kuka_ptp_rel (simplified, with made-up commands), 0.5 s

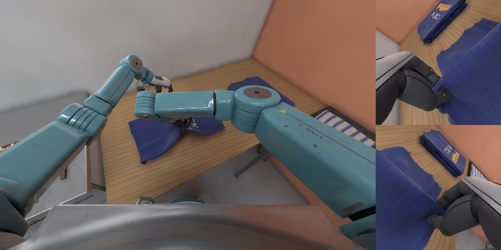R joints 79 -11 -95 74 55 -116 147, 441 27 942, 2 -1 -100, 44 -90 2, 1, tips 18 41 122, 22 58 126, 3 56 125. L joints 64 12 -37 48 65 -71 -49, 627 117 940, 1 -1 -100, -44 90 -2, 3, tips 18 -39 123, 20 -57 126, 4 -55 125. Torso joints 355. Base. Head 0 55. Camera 125 0 1400, 57 0 -82, 0 -100 0

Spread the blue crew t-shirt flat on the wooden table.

R: PTP_REL {A1 -2.91, A2 -0.30, A3 1.93, A4 -2.64, A5 -3.26, A6 0.00, A7 -3.11}
R: GRIP(0.1)
L: PTP_REL {A1 0.22, A2 -3.38, A3 4.61, A4 -6.97, A5 -3.35, A6 -0.25, A7 -4.41}
L: GRIP(0.0)
SET_torso({t1 47.1})
